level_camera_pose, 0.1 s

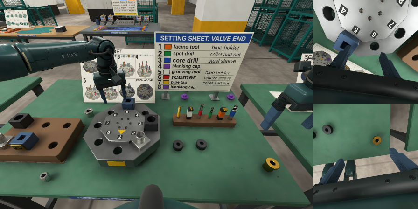R 360 281 248, 0 100 0, 100 0 3, 110. L -178 351 455, -1 100 1, -93 0 -37, 70. Base. Head -2 40. Camera 506, 0 64 76, 100 0 0
R590570312500600500600500503110 L455588364499600501407500463070 B500500500 E500500

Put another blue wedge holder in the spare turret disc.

L446588359499600501425500434070
